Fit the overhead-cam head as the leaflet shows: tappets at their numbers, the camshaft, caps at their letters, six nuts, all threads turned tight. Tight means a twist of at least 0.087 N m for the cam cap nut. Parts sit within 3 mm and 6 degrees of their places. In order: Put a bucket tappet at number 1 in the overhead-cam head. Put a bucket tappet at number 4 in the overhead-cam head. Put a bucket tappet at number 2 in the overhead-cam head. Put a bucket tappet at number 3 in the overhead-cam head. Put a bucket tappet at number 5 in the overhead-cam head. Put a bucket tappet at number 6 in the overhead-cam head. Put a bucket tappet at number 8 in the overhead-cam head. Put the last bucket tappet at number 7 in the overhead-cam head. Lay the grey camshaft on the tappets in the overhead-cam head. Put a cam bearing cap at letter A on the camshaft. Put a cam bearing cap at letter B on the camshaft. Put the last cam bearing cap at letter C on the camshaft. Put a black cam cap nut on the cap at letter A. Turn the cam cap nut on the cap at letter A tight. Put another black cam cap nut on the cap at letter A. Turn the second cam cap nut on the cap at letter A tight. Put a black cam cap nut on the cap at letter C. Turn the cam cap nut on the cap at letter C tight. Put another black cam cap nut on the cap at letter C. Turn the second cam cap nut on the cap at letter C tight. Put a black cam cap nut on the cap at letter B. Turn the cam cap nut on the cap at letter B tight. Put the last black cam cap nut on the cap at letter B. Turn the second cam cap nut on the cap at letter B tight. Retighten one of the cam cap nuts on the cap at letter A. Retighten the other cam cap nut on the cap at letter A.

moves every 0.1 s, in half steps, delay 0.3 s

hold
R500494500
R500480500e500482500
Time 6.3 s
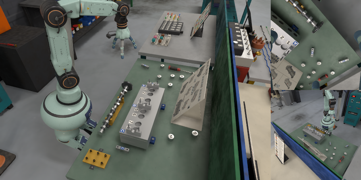C542 R475646510500600501505499600142t500418647i571541647m429541647e401574465

R500466500e499464501
R503466500e499456501
R503480500e501470501
hold
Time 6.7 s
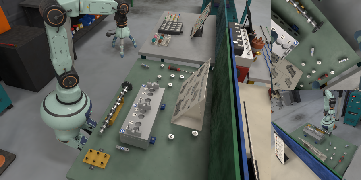C542 R474642511501600501505499600142t500418647i571541647m429541647e401570465

R497500500
hold
hold
hold
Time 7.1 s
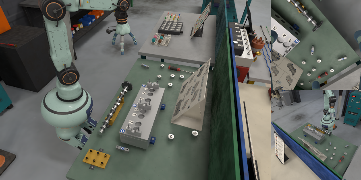C542 R475640511500600501505499600142t500418647i571541647m429541647e401567465

hold
B501503498
B503507496
B505512494
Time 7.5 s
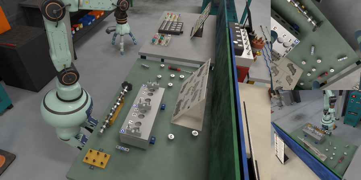C542 R475639511500600501505499600142t500418647i571541647m429541647e401567465

B506516492
B508519490
B509522488
B511526486
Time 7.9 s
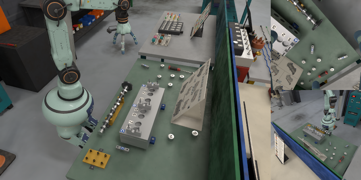C542 R477639513500600501506499600142t500418647i571541647m429541647e402567468

B512529484
B513531483
B514533482
B515535481
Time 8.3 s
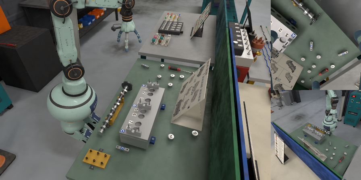C542 R484639521500600501511499599142t500418647i571541647m429541647e408567480

B515537480
B516538479
B516538479
B516537480
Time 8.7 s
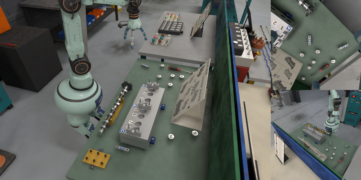C542 R494639531500600501516499599142t500418647i571541647m429541647e416567495

B515537480
B515536480
B515535481
B514533482
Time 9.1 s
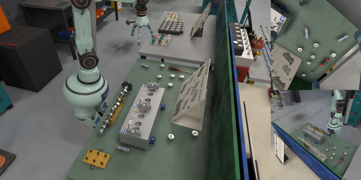C542 R506639541500600501522499597142t500418647i571541647m429541647e426567510

B513531483
B512528485
B510525486
R499500499 B509522488
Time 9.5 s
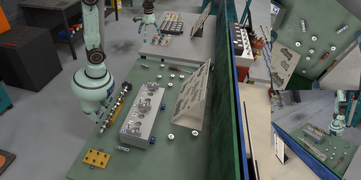C542 R517639549500600501528499596142t500418647i571541647m429541647e435567522

B507518490
B506514492
B504510494
B503507497
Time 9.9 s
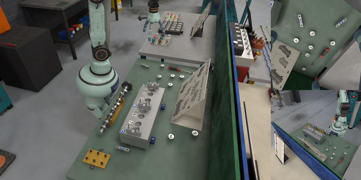C542 R524640555500600501531499595142t500418647i571541647m429541647e441567530

hold
hold
hold
R509518498501498499500t500507500i494497500m506497500
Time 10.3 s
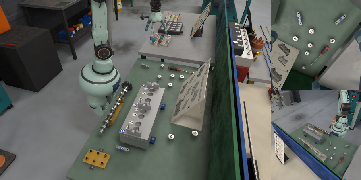C542 R527640556500600501532499595142t500418647i571541647m429541647e443567533

R520540498503498500500t500512500i490494500m510494500
R531566496506496500500t500511500i490494500m510494500
R541586495507494499500t500509499i491495499m509495499
R544594492509494498500t500506500i491495500m509495500
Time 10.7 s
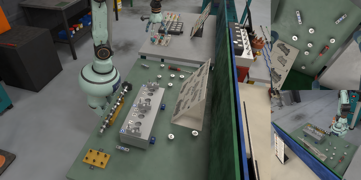C542 R528643556501600502532498595134t500425647i565538647m435538647e446567534

R546598494509494498500t500505500i490495500m510495500
R546596494509494498500t500505500i490494500m510494500
R547598493510494496500t500507500i490494500m510494500
R549600491509494495500t500508500i490494500m510494500
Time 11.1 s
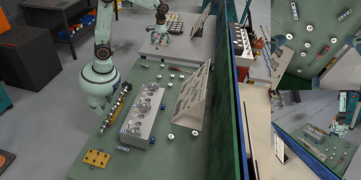C542 R538663555501600508527492596110t500435647i554531647m446531647e458569536

R548598494507494496500t500508500i490494500m510494500
R547596495507494496500t500508500i490494500m510494500
R547598493510494496500t500508500i490494500m510494500
R547598493510494496500t500509500i489494500m511494500
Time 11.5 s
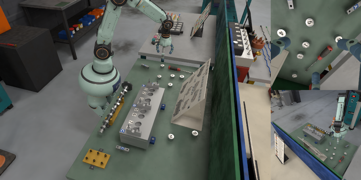C542 R548684553501599514523486596086t500444647i542524647m458524647e476575537

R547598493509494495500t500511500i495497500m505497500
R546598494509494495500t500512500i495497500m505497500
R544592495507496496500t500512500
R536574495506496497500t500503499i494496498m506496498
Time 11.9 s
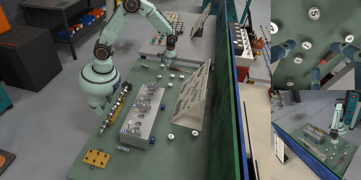C542 R559706552502598521518479596061t500455647i530518647m470518647e494586536

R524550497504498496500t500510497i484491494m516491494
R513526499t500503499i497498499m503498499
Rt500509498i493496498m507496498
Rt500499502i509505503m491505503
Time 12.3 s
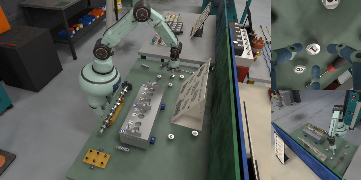C542 R566720551503597525515475596048t500464646i526515646m474515646e504596534

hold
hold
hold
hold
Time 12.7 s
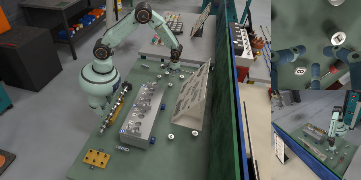C542 R567722551504597526515474595043t500469646i525514646m475514646e506598534

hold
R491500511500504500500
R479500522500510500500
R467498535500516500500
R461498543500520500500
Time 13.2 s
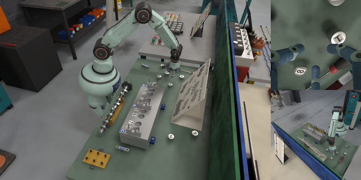C542 R567722552504597526515474595048t500468647i528516646m472516646e506598534

R465500539500518500500
R474500528500512500500
R486500515500506500500
hold
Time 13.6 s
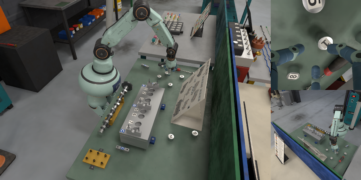C542 R560722559507597525527474593048t500468647i528516646m472516646e502593538

hold
hold
R497518497
R496534496
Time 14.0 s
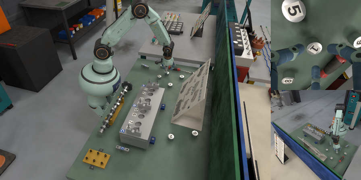C542 R557722562509597524530474592048t500468647i528516646m472516646e501592539

R499538496
R500534497
R500522500
hold
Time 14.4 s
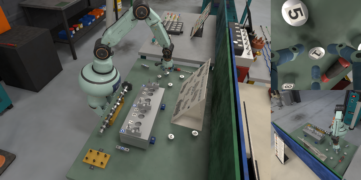C542 R557728561508597525530474592048t500468647i528516646m472516646e504596539

hold
Rt500506500i496498500m504498500
hold
Rt500506500i496498500m504498500
